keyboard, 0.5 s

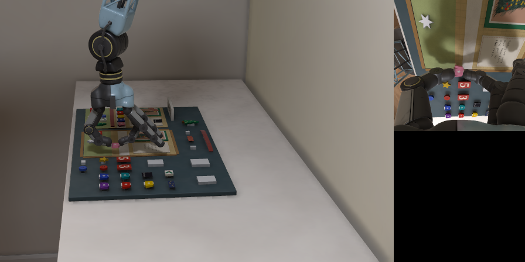R -200 648 1646, 5 100 1, 99 -5 13, 16, tips 0 -22 158, 30 119 162, 0 18 160, -30 118 163. Camera 1542, 1 34 94, 100 -3 0

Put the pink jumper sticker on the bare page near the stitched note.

> d16 f11 w14 x3
